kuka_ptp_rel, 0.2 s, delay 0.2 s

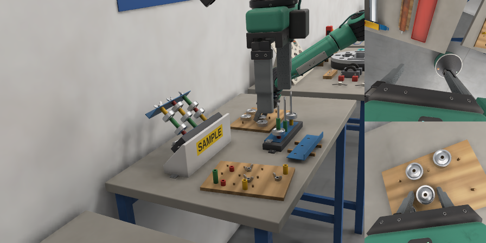R joints 84 55 -115 77 -112 40 55, 713 -500 31, 45 -13 -89, -29 -96 0, 61. L joints 24 110 -6 103 113 -104 11, 393 579 453, 0 0 -100, 0 -100 0, 110. Torso joints 725. Base. Camera 264 1134 611, 43 -84 -32, -90 -43 -10

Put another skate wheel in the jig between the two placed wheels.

L: PTP_REL {A1 -0.05, A2 0.00, A3 0.03, A4 -0.02, A5 0.00, A6 0.00, A7 -0.01}
